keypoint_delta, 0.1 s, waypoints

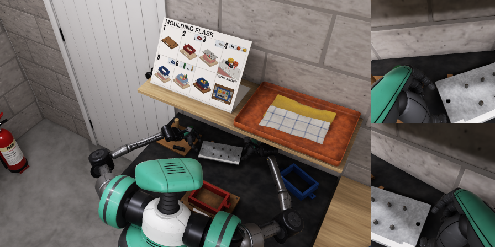R 235 1351 1143, -48 87 13, 27 1 96, 32, tips 15 14 124, 15 79 125, 6 44 74, -10 40 66, -21 39 60. L 2 1352 1211, 48 86 -15, -28 -1 -96, 32, tips 15 -14 125, 16 -79 125, 6 -44 74, -10 -40 66, -22 -39 60. Base. Camera 2186, -3 70 71, 100 4 0

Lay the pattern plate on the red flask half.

R499520500503501505501500496t500500500i500500500m500500500r500500499l500500500 L501519501499501500499501500t500500500i500500500m500501500r500500500l501500500 B500500500
